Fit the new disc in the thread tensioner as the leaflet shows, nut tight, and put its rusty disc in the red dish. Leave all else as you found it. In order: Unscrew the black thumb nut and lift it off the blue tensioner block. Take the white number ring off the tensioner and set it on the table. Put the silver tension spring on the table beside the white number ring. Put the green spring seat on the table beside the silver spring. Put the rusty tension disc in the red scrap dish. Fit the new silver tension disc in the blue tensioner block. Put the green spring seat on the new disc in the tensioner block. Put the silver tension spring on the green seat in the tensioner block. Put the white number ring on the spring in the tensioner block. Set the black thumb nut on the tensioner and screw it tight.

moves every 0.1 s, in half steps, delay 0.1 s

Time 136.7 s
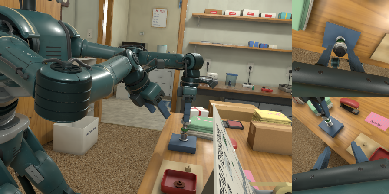C511 R518550456554571545564500423056e468520359 L545565499500600500488500401043e487513548

L500478502
L499456506
L496446520
L495450538
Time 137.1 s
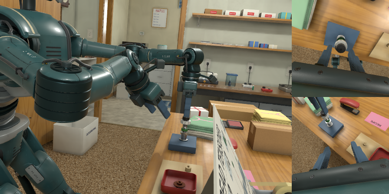C511 R518550456554571545564500423056e468520359 L544558500501600500488500401043e488511548

L490460561e485488544
L486468581e476494559
L484472591
L485474587
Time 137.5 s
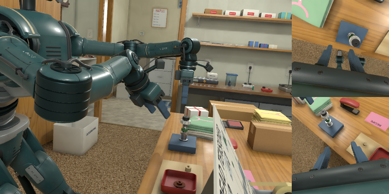C511 R518550456554571545564500423056e468520359 L542550514501600500488500401043e484508557

L488478569
L492484549
L497492526
hold
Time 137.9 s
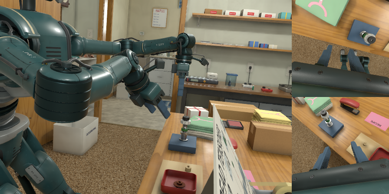C511 R518550456554571545564500423056e468520359 L540546527501600500488500401043e479506568

hold
hold
hold
hold
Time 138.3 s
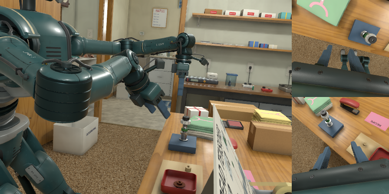C511 R518550456554571545564500423056e468520359 L540546528500600500488500401043e478506568

L500500500
hold
hold
hold
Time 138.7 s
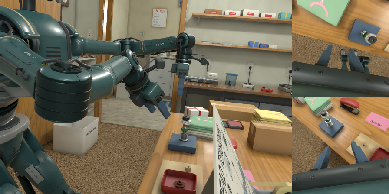C511 R518550456554571545564500423056e468520359 L540546528500600500488500401043e478506568

done
